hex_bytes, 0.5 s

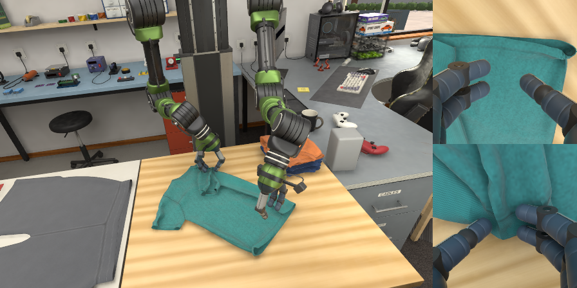R -66 603 758, -1 100 -1, -98 0 20, 23, tips 0 -21 146, 12 19 147, -12 18 147. L 109 539 481, -2 100 -3, -67 -3 -74, 28, tips 0 23 146, 12 -22 147, -12 -22 147. Base. Camera 632, -4 55 84, 100 7 0

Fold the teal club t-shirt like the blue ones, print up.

7FF805786800800800B9280080080080080C7FE8008008007FF8A98057E07F17D6C83800800800800800800800800800800800800
